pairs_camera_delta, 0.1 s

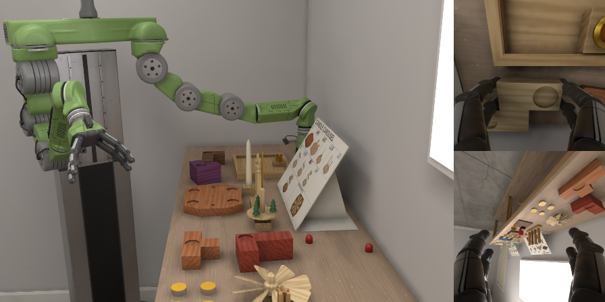R -315 44 1212, 47 78 -42, 81 -18 56, 126, tips 18 -74 147, 18 74 147, -18 74 147, -18 -74 147. L 318 74 1977, 2 96 27, -4 -27 96, 93, tips 18 55 148, 18 -54 148, -18 -54 148, -18 55 148. Base. Camera 638, -2 -96 -27

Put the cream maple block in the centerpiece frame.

R: position x=+0 y=+0 z=+0 rotation rx=+0.0 ry=+0.0 rz=-0.1 index index_x=+0 index_y=+0 index_z=+0 middle middle_x=+0 middle_y=+0 middle_z=+0 ring ring_x=+0 ring_y=+0 ring_z=+0 | L: position x=-1 y=-6 z=-2 rotation rx=+0.0 ry=+0.0 rz=+0.0 grip=-15 thumb thumb_x=+0 thumb_y=-25 thumb_z=-1 index index_x=+0 index_y=+41 index_z=-5 middle middle_x=+0 middle_y=+41 middle_z=-5 ring ring_x=+0 ring_y=-43 ring_z=-5 | base forward=+0 left=+0 turn_left=+0.0
